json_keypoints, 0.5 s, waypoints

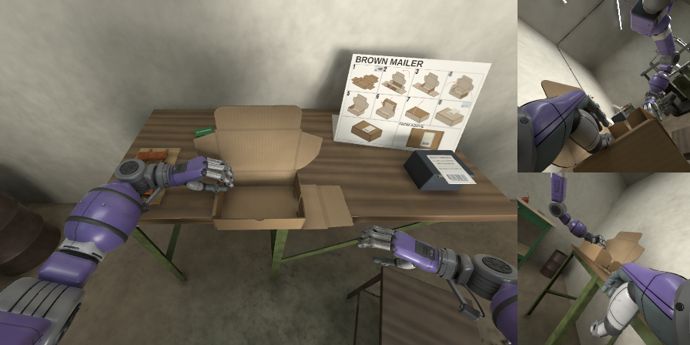R 373 -305 754, 31 52 -80, 41 69 60, 57, tips 15 11 124, 21 83 125, 4 83 125, -13 84 121. L 496 88 887, 7 -77 -63, -5 63 -78, 13, tips 16 -37 122, 21 -65 125, 4 -65 125, -13 -65 122. Base. Head 0 48. Camera 166 0 1307, 67 0 -74, 0 -100 0
{"right": {"points": [336.3, -366.7, 849.6, 357.5, -331.1, 730.6, 388.8, -278.2, 776.8], "thumb": [14.6, 11.0, 124.2], "index": [21.0, 82.6, 125.0], "middle": [4.0, 83.1, 125.5], "ring": [-12.8, 83.7, 121.2]}, "left": {"points": [487.1, 180.8, 962.7, 495.0, 98.1, 874.6, 496.7, 77.7, 899.9], "thumb": [15.6, -37.1, 122.4], "index": [21.3, -64.8, 125.2], "middle": [3.9, -64.5, 124.9], "ring": [-12.6, -64.9, 121.8]}, "base": [0.0, 0.0, 0.000], "head": [0.000, 0.839]}

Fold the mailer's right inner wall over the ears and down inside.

{"right": {"points": [355.9, -321.4, 824.2, 379.1, -284.2, 706.1, 411.3, -233.1, 753.4], "thumb": [14.7, 10.8, 124.2], "index": [20.9, 82.8, 125.0], "middle": [4.0, 83.7, 125.1], "ring": [-12.8, 83.5, 121.1]}, "left": {"points": [487.5, 178.4, 956.3, 494.3, 101.5, 860.9, 497.0, 69.4, 900.7], "thumb": [14.4, -17.9, 125.8], "index": [21.3, -64.1, 125.9], "middle": [3.6, -64.2, 125.2]}, "base": [0.6, -0.1, -0.001], "head": [0.000, 0.837]}
